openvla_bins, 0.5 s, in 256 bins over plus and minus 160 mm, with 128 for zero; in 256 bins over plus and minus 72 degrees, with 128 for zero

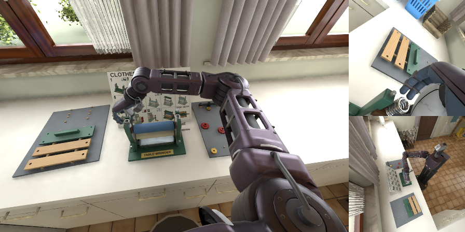R -193 20 504, 0 70 72, -100 -3 2, 29, tips 12 19 104, 20 60 105, 5 60 105, -8 34 52, -18 33 47. Base. Head -28 46. Camera 562, 0 -69 -72

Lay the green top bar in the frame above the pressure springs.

123 103 105 128 131 131 96 128 127 128 128 128 128 128 128 128 128 128 130 129 128 129 128 128 128 128 128
